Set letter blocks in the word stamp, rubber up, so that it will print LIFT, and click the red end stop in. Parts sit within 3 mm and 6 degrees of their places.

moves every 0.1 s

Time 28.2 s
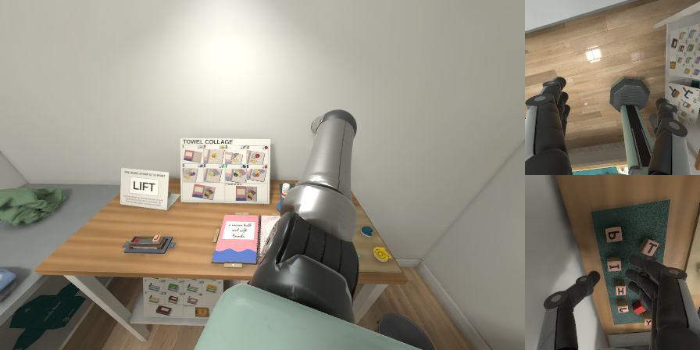C533 R573627438500600500492500400036t500472644i523531647m500526647r477531647e547539362 L359576202500600500532500595126t500576645i523426647m500426647r477426647e416499153 E429533

R500512496
R500512497500499500500
R500510498
R500509499
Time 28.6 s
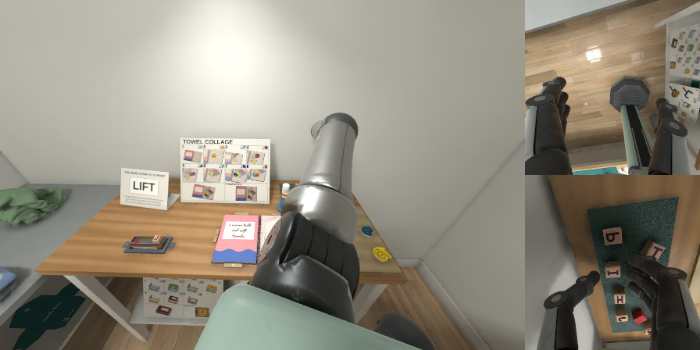C533 R572632437500600500493500400036t500472644i523531647m500526647r477531647e549541362 L359576202500600500532500595126t500576645i523426647m500426647r477426647e415499153 E429533

R500507499
R501505498
R501503498
hold
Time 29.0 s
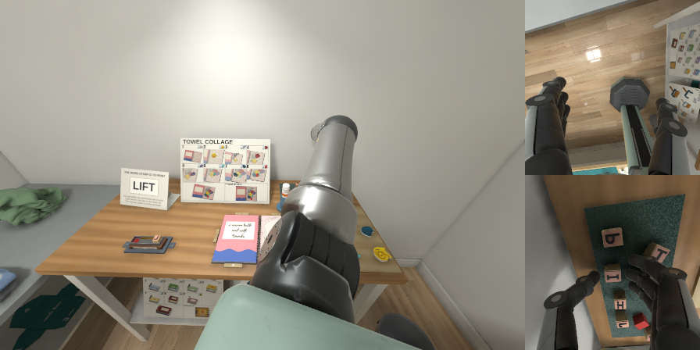C533 R572635437500600500493500400036t500472644i523531647m500526647r477531647e549542363 L359576202500600500532500595126t500576645i523426647m500426647r477426647e415499153 E429533

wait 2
Rt500506501m500497501
Rm500494499
Rm500494499
Rt500503500m500493498
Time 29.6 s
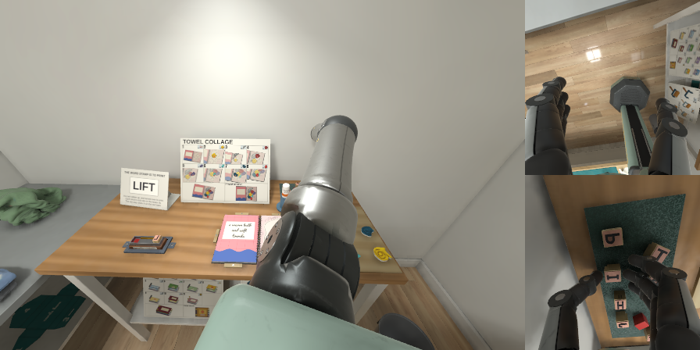C533 R572635437500600500493500400029t500476645i523531647m500523647r477531647e549542363 L359576202500600500532500595126t500576645i523426647m500426647r477426647e415499153 E429533

Rm500494499
Rm500495499
Rm500495499
Rt500502499m500495499
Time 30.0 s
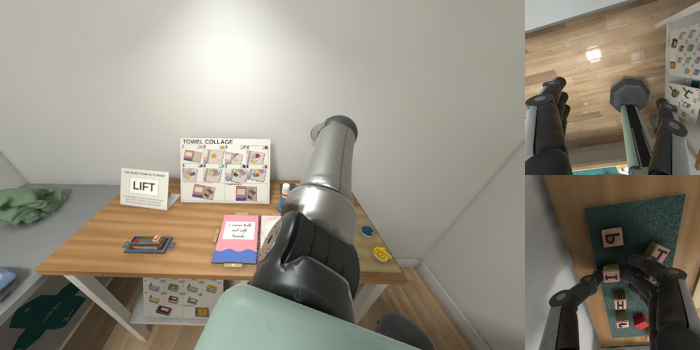C533 R572635437500600500493500400022t500478645i523531647m500517646r477531647e549542363 L359576202500600500532500595126t500576645i523426647m500426647r477426647e415499153 E429533

Rt500503499
Rt500504499
Rt500505499
hold
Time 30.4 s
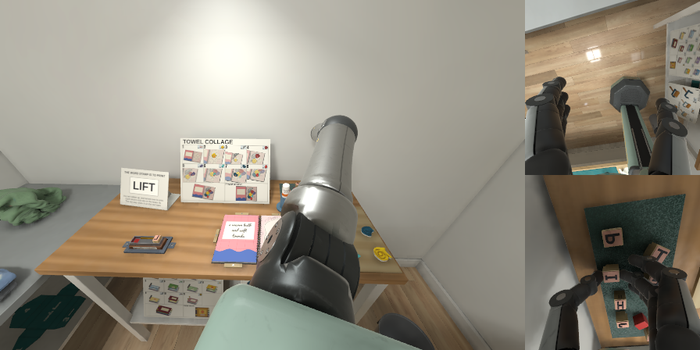C533 R572635437500600500493500400020t500478645i523531647m500517646r477531647e549542363 L359576202500600500532500595126t500576645i523426647m500426647r477426647e415499153 E429533

R501497499t500505498
R501491499
R500483498
R496475496
